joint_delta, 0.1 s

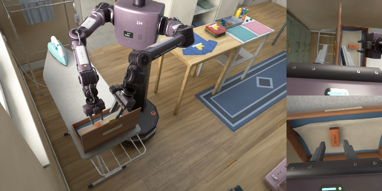R joints 85 9 -98 51 -69 3 82, 637 -38 959, 13 15 -98, -77 63 0, 46. L joints 115 21 -116 62 -54 25 -78, 714 107 1178, 37 -30 -88, -63 -77 0, 34. Torso joints 813. Base. Camera 1251 348 1939, -67 -14 -73, -29 95 8

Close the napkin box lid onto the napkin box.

R538599503632477504532500 L491503500506507491502500 T497 B500500500
